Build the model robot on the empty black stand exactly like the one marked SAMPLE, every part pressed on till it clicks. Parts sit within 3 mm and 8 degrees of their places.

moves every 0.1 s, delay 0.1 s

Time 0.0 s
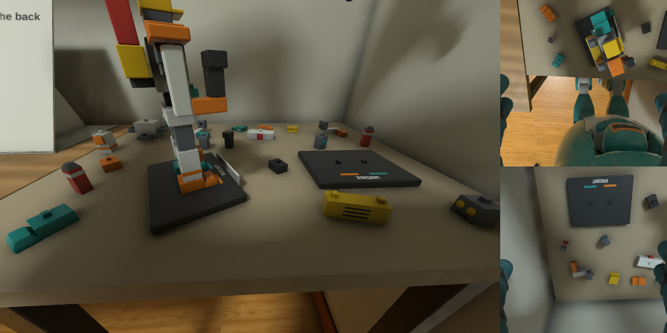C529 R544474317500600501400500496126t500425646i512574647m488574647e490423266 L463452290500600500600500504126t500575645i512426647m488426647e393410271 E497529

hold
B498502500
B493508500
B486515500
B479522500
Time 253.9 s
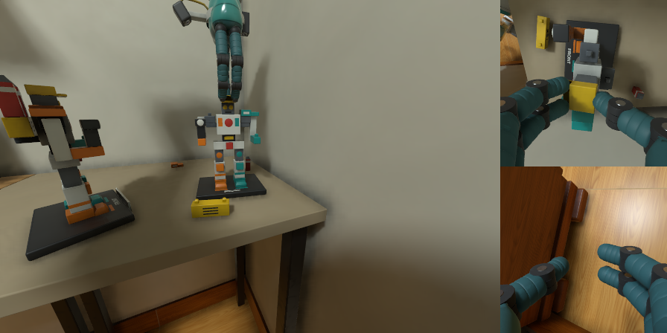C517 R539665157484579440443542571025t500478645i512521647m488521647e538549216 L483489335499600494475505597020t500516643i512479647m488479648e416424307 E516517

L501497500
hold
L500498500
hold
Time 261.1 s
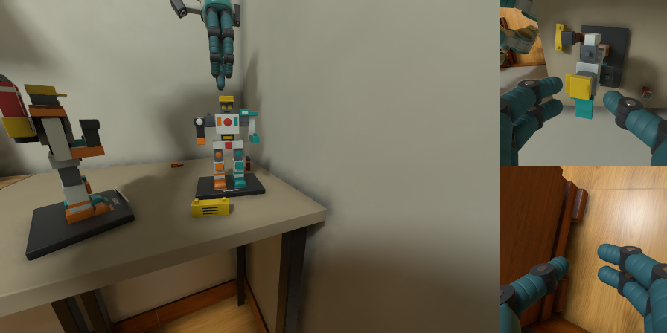C517 R539665157484579440443542571025t500478645i512521647m488521647e538549216 L476483342504597477477524595037t500527645i512473647m488473647e414428309 E516517

L463533530506493502500e483510499
L465533528506493502500
L465532528507494502500
L464532528507494502500
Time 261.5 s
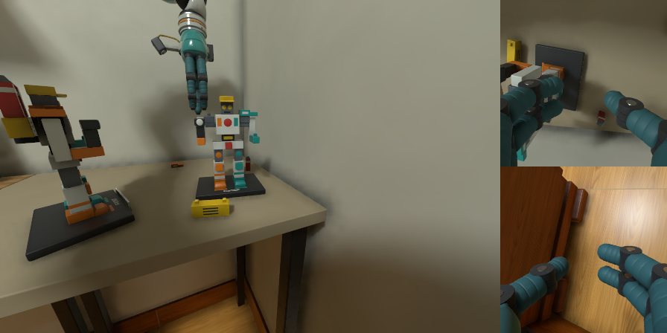C517 R539665157484579440443542571025t500478645i512521647m488521647e538549215 L460497355502599486467514593037t500527645i512474647m488473646e407434309 E516517

L464532528507494502500
L466531528506494502500
L468529526506494501500
L471526522505495501500
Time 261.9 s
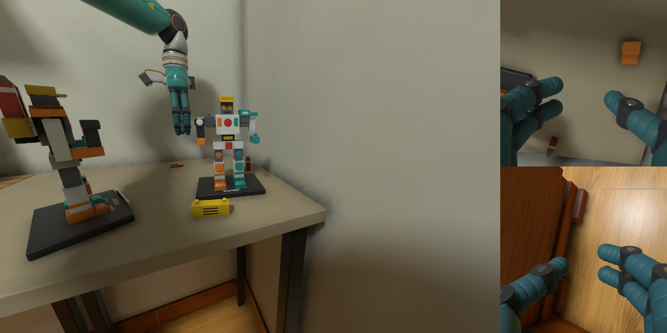C517 R539665157484579440443542571025t500478645i512521647m488521647e538549215 L445511368501600495459505591037t500527645i512474647m488473646e403441310 E516517

L476521518504497501500
L484515514
L490510509501499500500
L495505504
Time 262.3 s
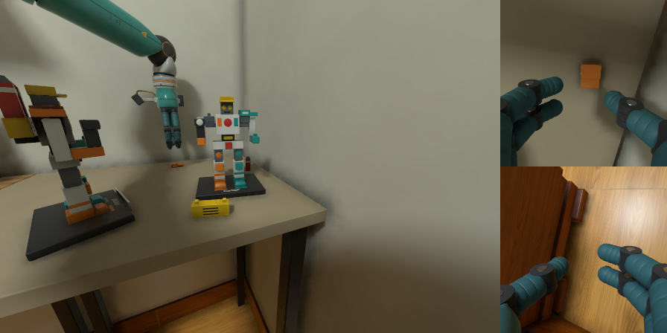C517 R539665157484579440443542571025t500478645i512521647m488521647e538549215 L435520375500600499455501589037t500527645i512474647m488473646e403445311 E516517

hold
hold
L500507500
L500515501
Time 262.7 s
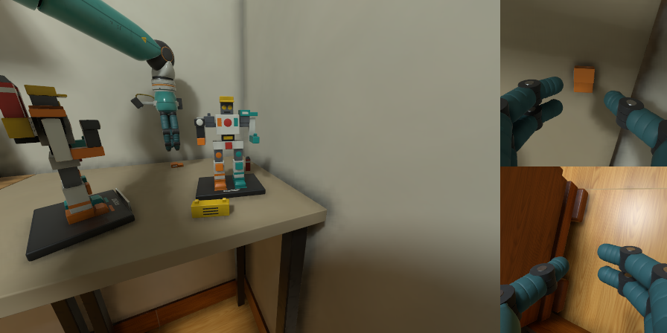C517 R539665157484579440443542571025t500478645i512521647m488521647e538549215 L435520376500600499455501589037t500527645i512474647m488473646e402445311 E516517

L500521501e504505503
L500523500
L500521500
L500519500
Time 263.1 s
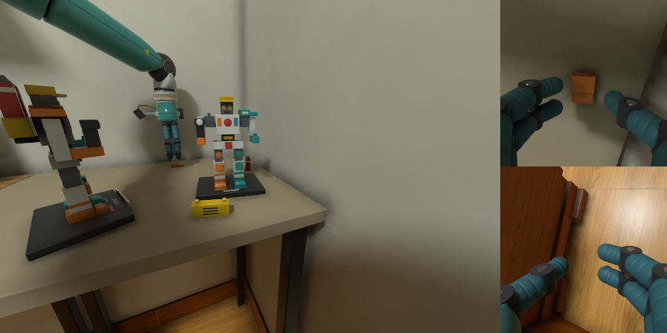C517 R539665157484579440443542571025t500478645i512521647m488521647e538549215 L434530376500600499454501589037t500527645i512474647m488473646e404449312 E516517

L500513500
L500509500
L501504500
hold
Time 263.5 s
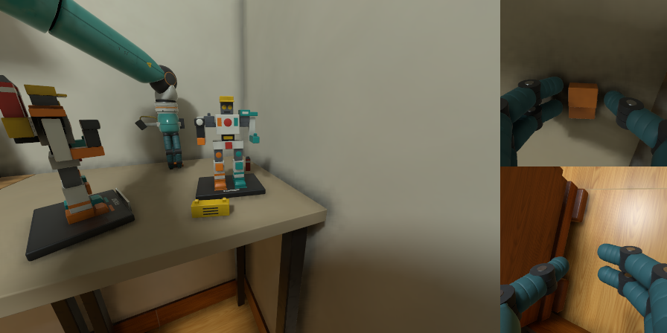C517 R539665157484579440443542571025t500478645i512521647m488521647e538549215 L434535376500600499454501589037t500527645i512474646m488473646e404450313 E516517

Lt500496500i500504500m500503500
Lt500489500i500510500m500511500
Lt500490498i500507499m500507499
Lt500480493i500515496m500515496
Lt500474487i500521492m500520492
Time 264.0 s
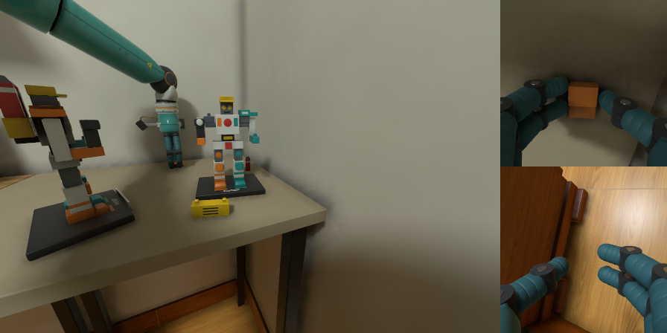C517 R539665157484579440443542571025t500478645i512521647m488521647e538549215 L435535376500600500454500589023t500520645i512480646m488480646e404451313 E516517

hold
Lt500477489
Lm500519493
hold
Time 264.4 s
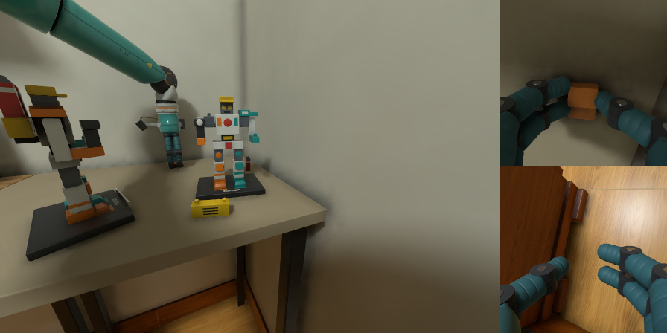C517 R539665157484579440443542571025t500478645i512521647m488521647e538549216 L435535376500600500454501589019t500518644i512481646m488481646e404451313 E516517

L499500500
L499494500
L500485499500503501500
L504475496501513500500
L508469492501526500500
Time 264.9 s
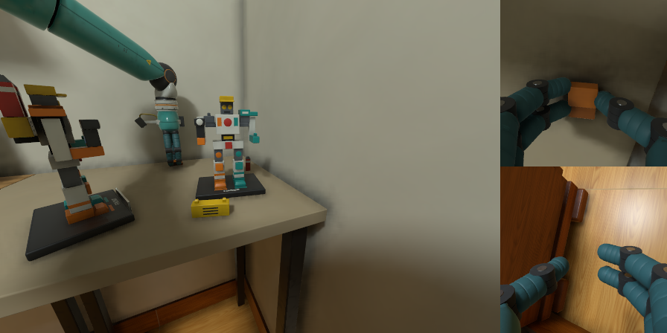C517 R539665157484579440443542571025t500478645i512521647m488521647e538549215 L435530376500600500459500591019t500518644i512481646m488481646e403448311 E516517

L512470487500537501500
L514474485500544501500
L516478483500548501500e494489493
L517479481500548501500e495489493
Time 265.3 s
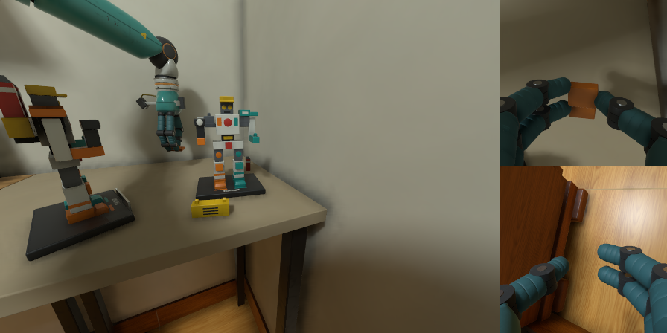C517 R539665157484579440443542571025t500478645i512521647m488521647e538549215 L439519371499600501507499600019t500518644i512481646m488481646e400444309 E516517

L519481480500548501500e495492494
L519482480500548501500e496493495
L519482480500548501500e498492496
L520483479500548501500e499494497
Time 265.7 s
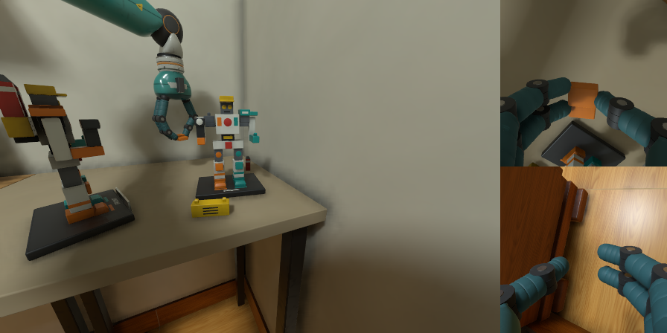C517 R539665157484579440443542571025t500478645i512521647m488521647e538549216 L448509361499600502579499562019t500518644i512481646m488481646e398439306 E516517

L519483479500547501500e500495498
L519483480500548501500e501494498
L519483480500548502500e503493499
L519483479500548502500t500478490i500521491m500519492e504494500
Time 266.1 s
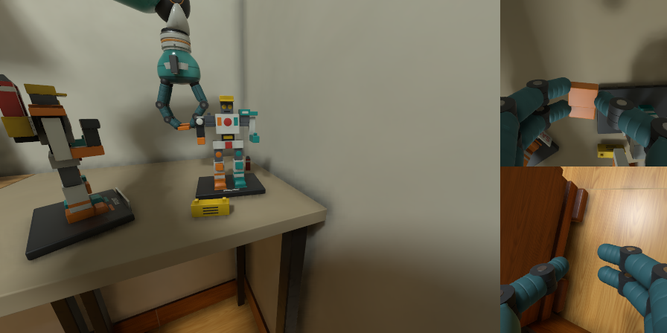C517 R539665157484579440443542570025t500478645i512521647m488521647e538549216 L457501352499600504600501493019t500518644i512481646m488481646e398436305 E516517

L519483479500548502500e504494500
L519483479500548502500e506494501
L519483479500547503500e506495501
L519484480500545503500e507495502
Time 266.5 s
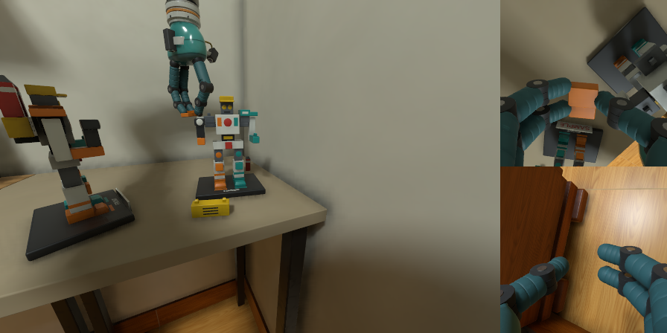C517 R539665157484579440443542571025t500478645i512521647m488521647e538549216 L465494343499600505570504428019t500518644i512481646m488481646e400433305 E516517

L518487480500538502500e508495502
L518493481499529501500e508495502
L512503487499517501500
L506509494500506500500
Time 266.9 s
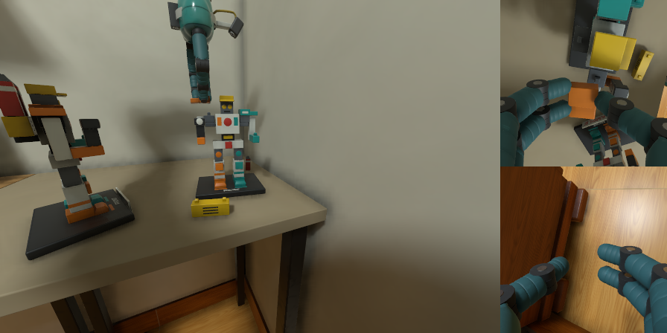C517 R539665157484579440443542570025t500478645i512521647m488521647e538549216 L472489335499600505527506404019t500518644i512481646m488481646e403431306 E516517

L502509497
L501503499500500500500
hold
hold
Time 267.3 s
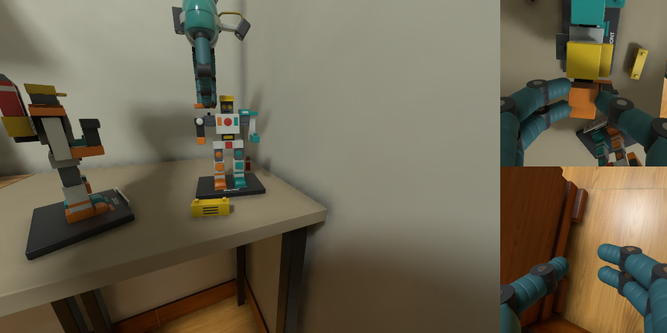C517 R539665157484579440443542571025t500478645i512521647m488521647e538549216 L474492333498600506521506403019t500518644i512481646m488481646e404432307 E516517

L499502501500500502500t500477490i500522491m500521492
L499504502501500504500t500476489i500523490m500521491
L500506501
L500507500t500475488
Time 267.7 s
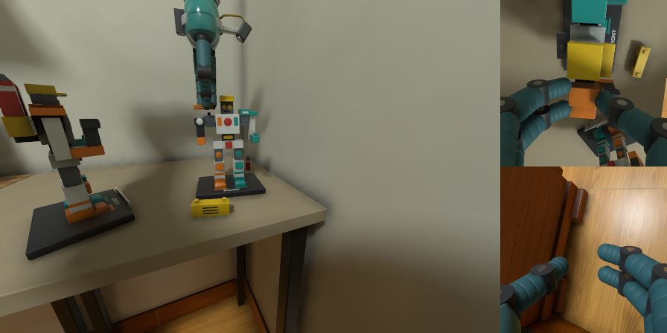C517 R539665157484579440443542571025t500478645i512521647m488521647e538549216 L474493334495600506521507403019t500518644i512482646m488482645e405432307 E516517

L499508500500500499500
L499509500501500497500
L497512499502500494500
L495518499501500492500
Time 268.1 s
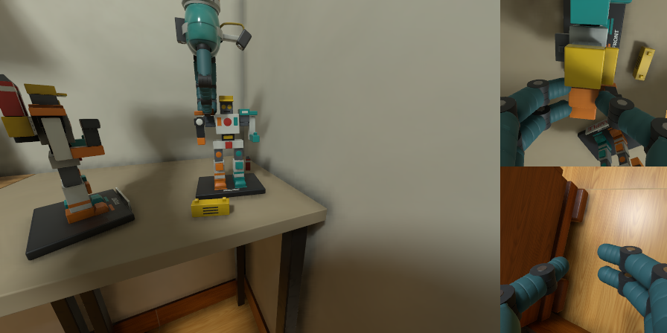C517 R539665157484579440443542571025t500478645i512521647m488521647e538549216 L473496334498600508522508403019t500518644i512482645m488482645e402434307 E516517

L496518499500500495500
L498517500t500474487i500521492m500521492
hold
L500513501
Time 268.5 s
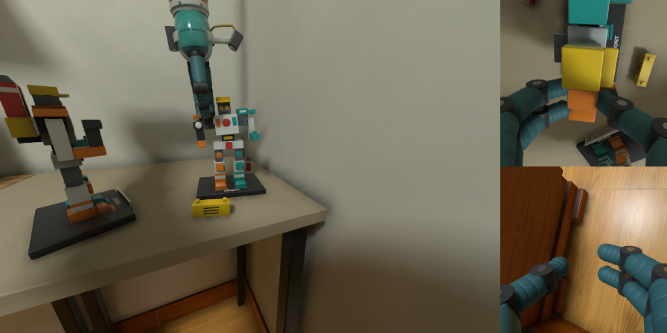C517 R539665157484579440443542571025t500478645i512521647m488521647e538549216 L472498334505599510522509403019t500517643i512481645m488481645e399435305 E516517

L502505501497500506500
L505497501497500510500
L505497501498500507500
L502499500
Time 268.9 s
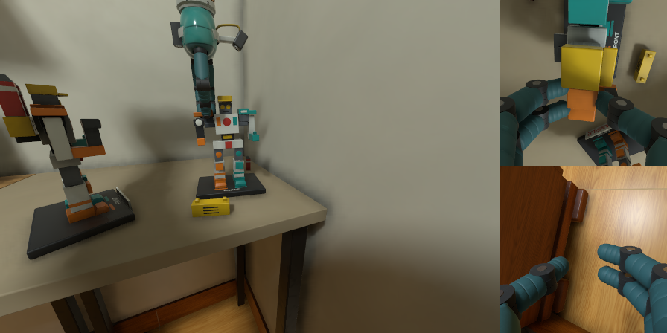C517 R539665157484579440443542570025t500478645i512521647m488521647e538549216 L474496334497600508521508403019t500517643i512481645m488481645e404434308 E516517

hold
hold
L500500500
L500499500499500501500
L500496500
